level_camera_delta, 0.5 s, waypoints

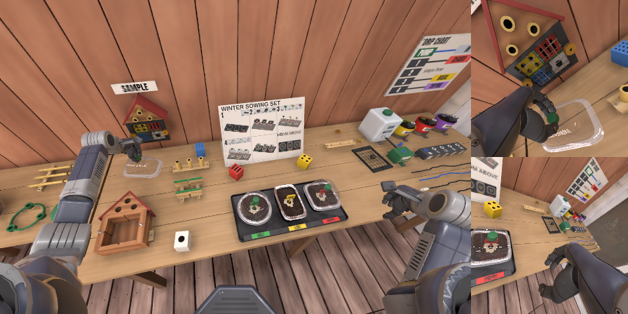R 479 534 251, 0 100 0, 56 0 83, 38, tips 15 20 124, 24 73 125, 7 73 125, -10 40 66, -21 39 60. L -437 605 528, 0 100 0, 19 0 -98, 16, tips 15 -30 124, 24 -61 125, 6 -61 125, -10 -42 56, -22 -42 51. Base. Head 0 49. Camera 1548, 0 75 66, 100 0 0

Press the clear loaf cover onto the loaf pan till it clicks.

R500500500t500500500i500500500m500501500r500500500l500500499 L570413490499516500485t503480494i498511496m500509496r500500500l500500500 B500500500
